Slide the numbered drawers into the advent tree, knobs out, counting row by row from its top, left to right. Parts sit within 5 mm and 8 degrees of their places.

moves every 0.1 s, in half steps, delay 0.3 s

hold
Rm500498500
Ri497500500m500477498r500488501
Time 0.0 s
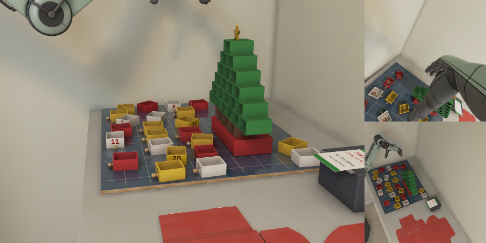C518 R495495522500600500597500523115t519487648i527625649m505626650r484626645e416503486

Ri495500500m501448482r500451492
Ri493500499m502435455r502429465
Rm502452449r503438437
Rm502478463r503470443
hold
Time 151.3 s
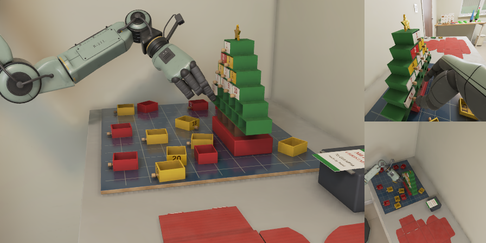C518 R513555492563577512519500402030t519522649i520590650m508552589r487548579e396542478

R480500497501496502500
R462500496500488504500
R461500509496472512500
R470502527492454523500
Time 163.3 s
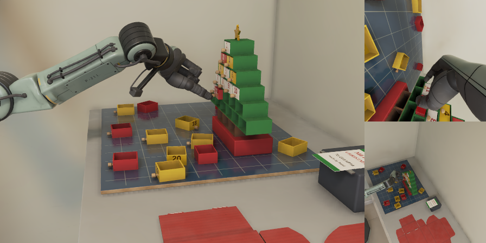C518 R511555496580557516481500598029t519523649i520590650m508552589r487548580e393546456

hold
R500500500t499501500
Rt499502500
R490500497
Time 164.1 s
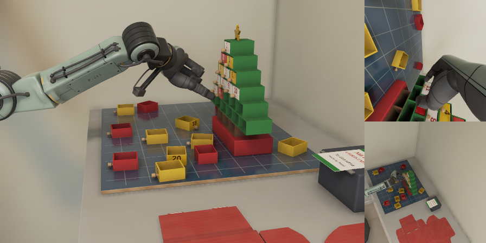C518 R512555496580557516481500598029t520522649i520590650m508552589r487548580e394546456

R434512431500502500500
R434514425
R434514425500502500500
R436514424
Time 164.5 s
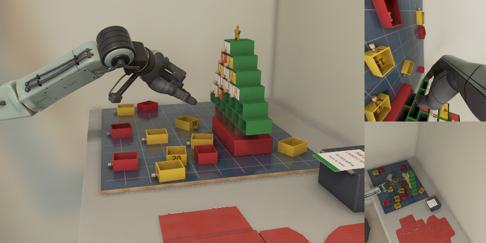C518 R500556488580557516481500598028t519523649i520590650m508552589r487548580e383550454

R435514423498502501500
R435516423498504501500
R436516424
R437516424
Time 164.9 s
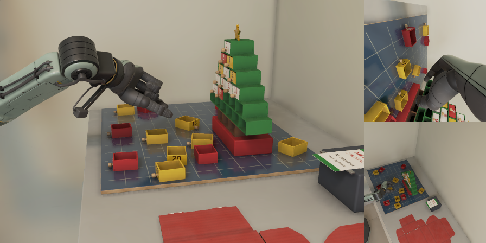C518 R485559471581557515482500598029t519522649i520590650m508552589r487548580e369554451

R437518422499502503500
R442522428
R450526438500502500500
R464526458
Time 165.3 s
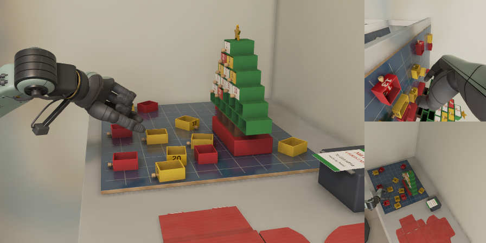C518 R469563452581557513484500599029t519522649i520590650m508552589r487548580e359555451

R484522481
R498514494
hold
hold
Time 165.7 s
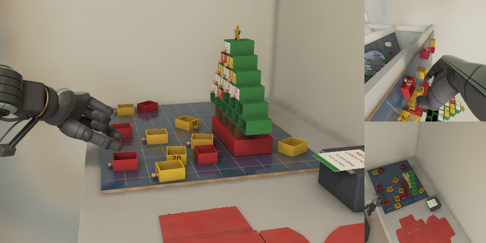C518 R459567441582556513485500599029t519522649i520590650m508552589r487548580e354555453

hold
R500516500499504503500
R499532503
R499534503500502500500
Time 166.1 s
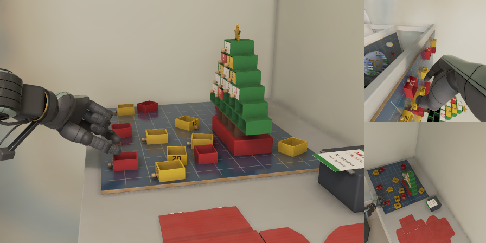C518 R459569441581557512485500599029t519522649i520590650m508552589r487548580e354555453

R498528501500502500500
R500520500
R500514500
hold
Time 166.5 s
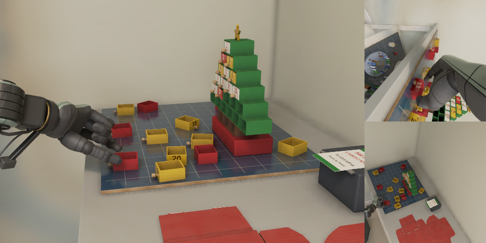C518 R459575441581558511487500599029t519522649i520590650m508552589r487548580e352556454

hold
hold
R500502500t500504500i500496500
Rt500505500i500495500
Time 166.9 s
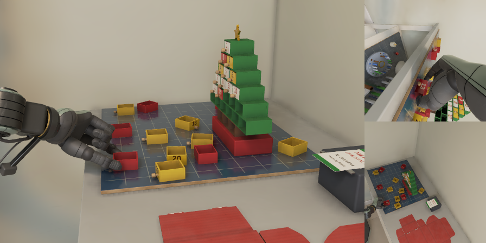C518 R459578441581558510487500599029t519522649i520590650m508552589r487548580e351556455

R500502500t500505500i500495500
Rt500504500i500495500
Rt500502499i500496499
Rt501506499i501493499m500500497r500500497
Rt501510498i501490498m500500496r500500496
R500496500
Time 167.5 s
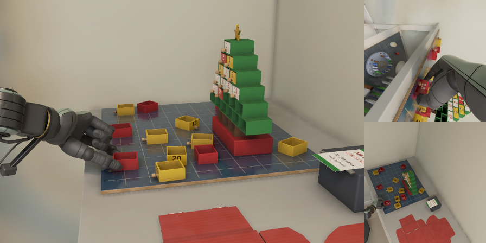C518 R459578441581558510487500599024t519526649i519586650m508552589r487548580e351556455

R500480500t501511498i501490498m500500496r500500496
R503462501m500500496
R514454509499498498500m500500496r500500497
R530454521500496496500m500500496r500501497
R551460536502494493500
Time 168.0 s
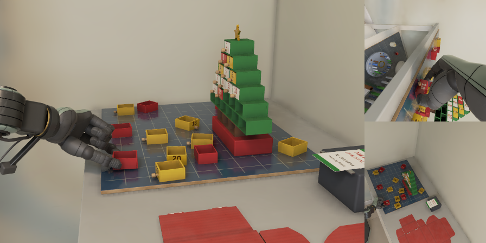C518 R459577441581558510487500599023t519527648i520585650m508552585r487548575e352556455

R568466546503494490500m500500496r500501497
R573472553502492488500
R575474554504490488500m500501497r500501497
R575476554503490486500
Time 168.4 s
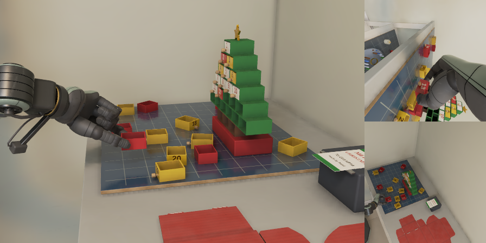C518 R463568444582556512486501599022t519527648i520585650m508552580r487549572e356555452

R577478553503490486500
R577480553504490488500m500501499r500502499
R576482552504490488500
R572484547503492490500
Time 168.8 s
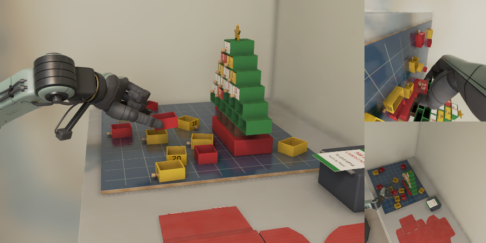C518 R482560458586548518479501598023t519527648i520585650m508553577r487550568e367554449

R567486540502494493500
R549492526502498495500
R530496510
R512500502
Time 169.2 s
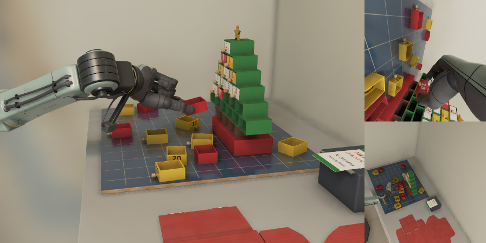C518 R497556468588541525472500596023t519527648i520585650m508554576r487552567e380551448

hold
hold
hold
R512498502
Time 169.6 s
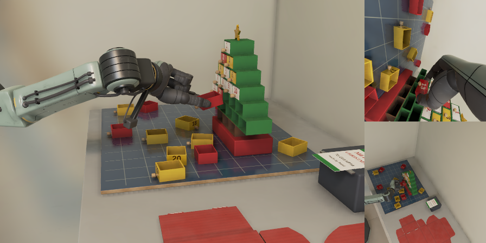C518 R507555473588539527471500596023t519527648i520585650m508554576r487552567e386549447

R520496503499498498500
R519496503
R510500503498500501500
R505506496
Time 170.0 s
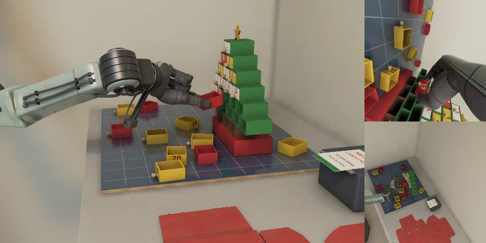C518 R508555473588538527471500596023t519527648i520585650m508554576r487552567e387548447

R504508494499500503500
R507504497500500504500
R512496504498504507500
R519488510495508515500
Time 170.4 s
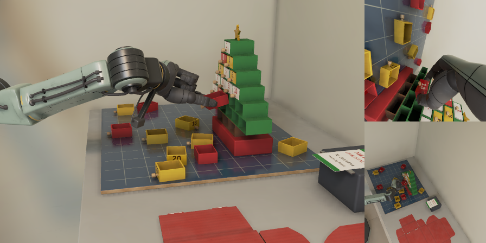C518 R511555473588539527470501596023t519527648i520585650m508554576r487552567e390547447

R525482514494512522500
R529484514494514522500
R529488512497514519500
R516494509
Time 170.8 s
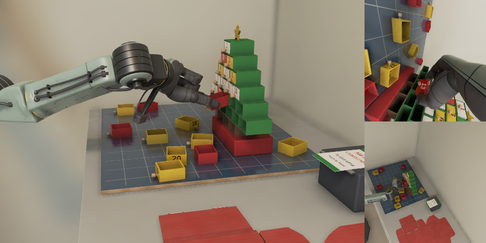C518 R513554474586545524473501596023t519527648i520585650m508554576r487552567e393546447

R503498503499502503500
hold
hold
hold
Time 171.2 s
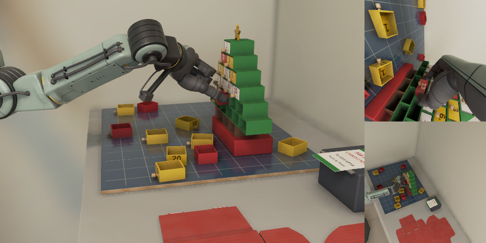C518 R518552476581556515481501598023t519527648i520585650m508554576r487552567e400543449

hold
Rt500505499i501494499
R500500500t499500500i500499500
Rt500499500i500501500
hold
Rt500499500i500501500
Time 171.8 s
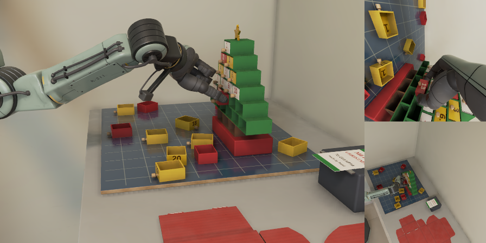C518 R518552476581557515482501598023t519527648i520585650m508554576r487552567e400543449

Ri500501500
Rt500497500i500503500
hold
Rt500499500m500499503r500499502
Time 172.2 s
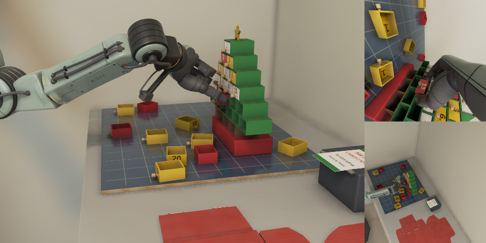C518 R518552476581557515481501598026t519525648i519587650m508554576r487552567e400543449

Rm500499507r500497507
R490500497r500497508
R472500494t501500500m500500507r500497508
R460504501501498502500m500500507r500499506
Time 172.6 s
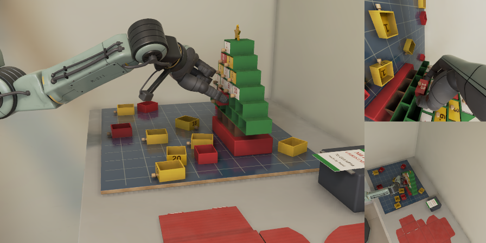C518 R518552476581557515481501598030t519523648i519590650m508554576r487552568e400543449

R461514515t500499500m500500506
R471518531m500500504
R485514538r500500501
R502506533
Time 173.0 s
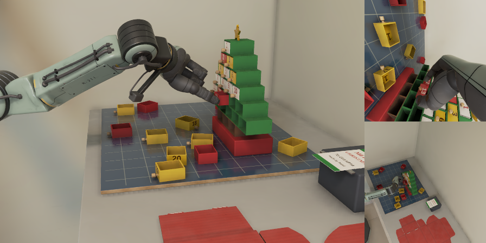C518 R512553476581557515481500598029t520523648i519590650m508553587r487548578e396545449

R518500519
R526496507503500501500
R523496504
R517498504
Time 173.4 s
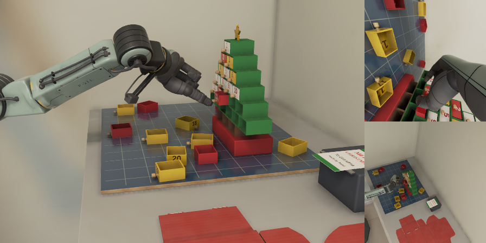C518 R510556483581557515481501598030t519523648i519590650m508553589r487548579e391547452

R512500504
R507500502
Rt500501500
R500500500
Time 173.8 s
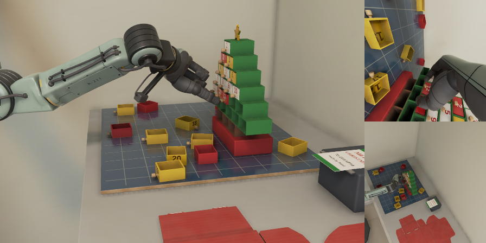C518 R515555484580558516481499598031t519522649i519590650m508553589r487548579e396545452

Rt500502500
hold
R488500498
R473500496
R449502496498500501500
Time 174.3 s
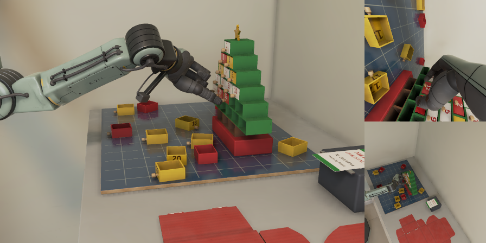C518 R515555484580557516481499598031t519522649i519590650m508553589r487548579e397544452

R425506502499498503500
R410512507498498505500t500499500
R404514512498496507500
R403514515499496509500
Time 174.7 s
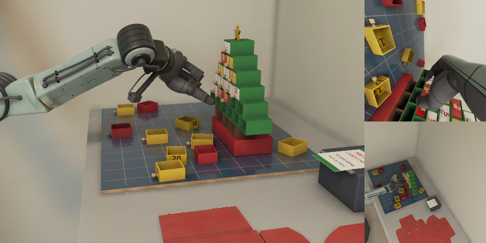C518 R511555484580558516481500598029t519523649i519590650m508553589r487548579e391547452

R403516515497496510500
R403516515497496510500
R403516515498496512500
R403518515499496509500
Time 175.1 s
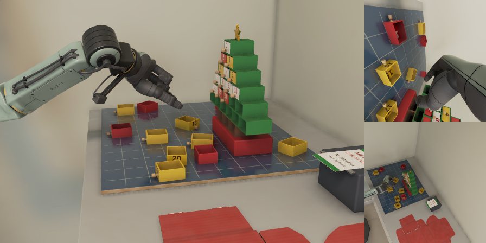C518 R491558485578561517479500598030t519522649i519590650m508553589r487548579e375553454

R403520515499496509500
R411522514498498507500
R425526512498498507500
R450526509
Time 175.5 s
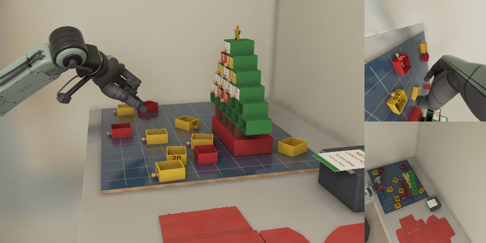C518 R466562489572567517476500597030t519522649i519590650m508553589r487548579e357555455

R480520504
R496514500
hold
hold
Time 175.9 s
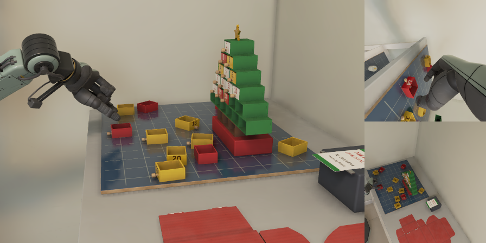C518 R449567491569570518475500597030t519522649i519590650m508553589r487548579e341555456

hold
R503514501
R503530503
R501534502499500503500
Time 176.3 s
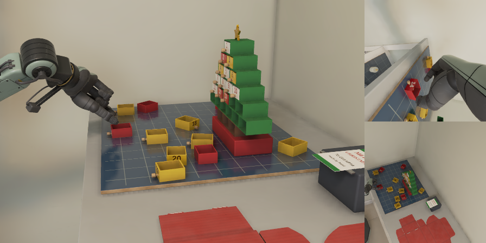C518 R449569491569570518475500597030t519522649i519590650m508553589r487548579e340555456

R500528500
R500520500
R500512500
hold
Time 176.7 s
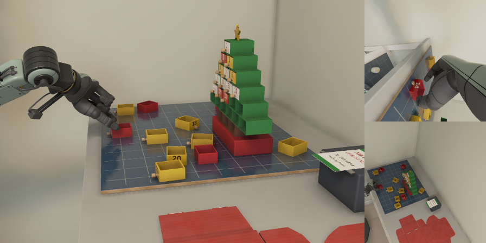C518 R449574492568571518475500597030t519522649i519590650m508553589r487548579e339555456

hold
hold
R499502498t500503500i500496500
R500504500t500505500i500495500
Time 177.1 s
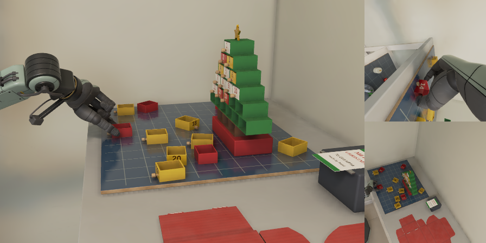C518 R449578492568571517475500597030t519522649i519590650m508553589r487548579e338555456

Ri500495500
Rt500504500i500494500
Rt500501500i500497500
Rt501505499i501494499m500500499r500500498
Rt501509498i502491498m500500496r500500496
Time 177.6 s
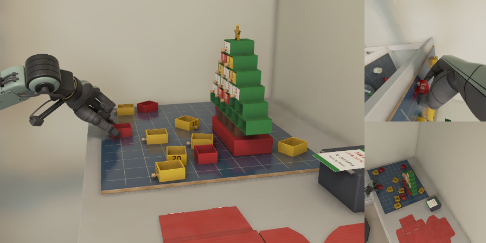C518 R449578492568571517475500597025t519526649i519586650m508553589r487548579e338555456

R499494498t501510498i502490498
R499476498t500511498i501489498m500500496r500500496
R504456499m500500496r500500497
R523450489501502497500m500500496r500500497
R546456475502504495500t501511498m500500496r500501497
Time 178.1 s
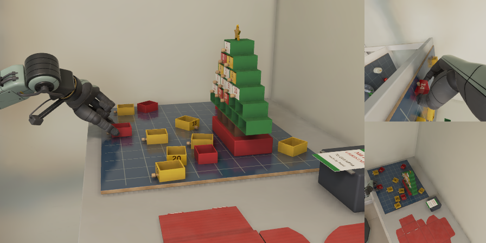C518 R449577492568571517475500597023t520526648i520584650m508553585r487548576e338555456

R569464462502506493500
R585470453501508491500m500500496r500501497
R590474451502508488500
R590476449502510488500m500500497r500501497
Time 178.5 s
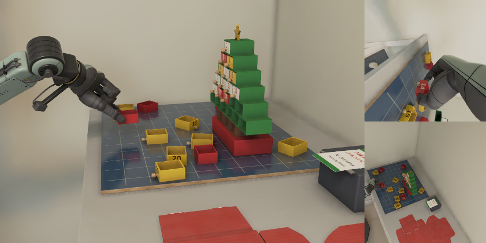C518 R456567488570569517477500597023t519527648i520584650m508553581r487549572e345555456

R590478449502510488500m500501498
R590478451501510487500
R593480452501510487500r500502499
R591480453500508489500
